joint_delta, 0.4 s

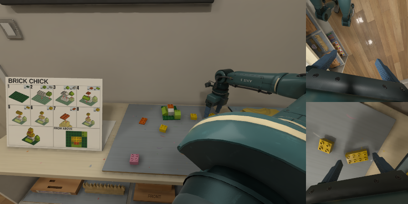R joints 69 117 -84 90 -80 78 -9, 187 -667 48, 0 1 -100, -32 -95 -1, 86. L joints 2 117 31 123 -48 99 -136, 282 306 276, 0 0 -100, 0 100 0, 110. Torso joints 256. Base. Head -49 32. Camera 88 -67 445, 56 -64 -53, -75 -66 0

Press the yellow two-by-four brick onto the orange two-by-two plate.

R497492477496501474499460 B500500500
